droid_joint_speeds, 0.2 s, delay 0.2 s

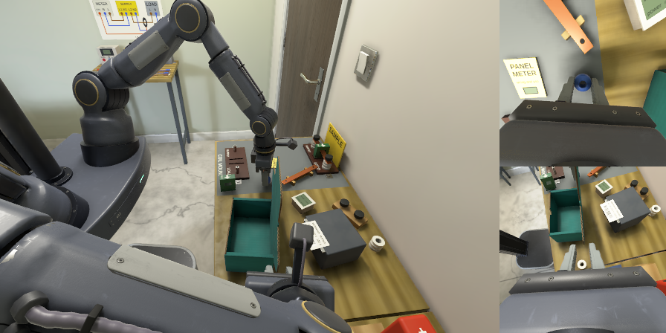R joints 23 48 10 66 14 73 -111, 573 -241 180, 0 67 -74, 100 0 -1, 24. L joints -5 58 -6 85 -25 36 14, 558 167 25, 8 -1 -100, -12 -99 0, 32. Torso joints 576. Base. Camera 527 -431 579, -3 77 -64, 100 6 1

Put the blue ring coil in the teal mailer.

[0.00, 0.00, 0.00, 0.00, 0.00, 0.00, 0.00, 0.78, -0.37, -0.34, -0.04, 0.29, 0.05, 0.15, 0.32, 0.74, 0.000, 0.000, 0.000, 0.00]
